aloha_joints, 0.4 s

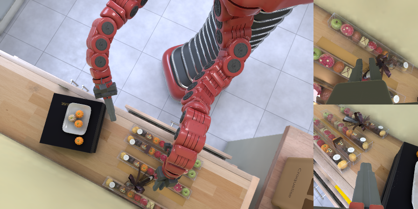R joints -21 33 -9 -3 51 -19 113, 624 403 105, 3 82 -57, 100 -4 0, 0. L joints 89 21 -30 17 -28 -35 30, 515 699 117, 41 41 -82, 91 -16 37, 13. Torso joints 717. Camera 495 573 1029, -5 -19 -98, -97 25 1
[1.547, 0.367, -0.529, 0.303, -0.488, -0.608, 0.526, 0.16, -0.362, 0.567, -0.151, -0.046, 0.898, -0.326, 1.965, 0.00, 0.717]

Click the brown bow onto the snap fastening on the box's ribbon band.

[1.262, 0.321, -0.530, 0.340, -0.907, -0.565, 0.240, 0.21, -0.364, 0.568, -0.151, -0.046, 0.898, -0.325, 1.966, 0.00, 0.717]
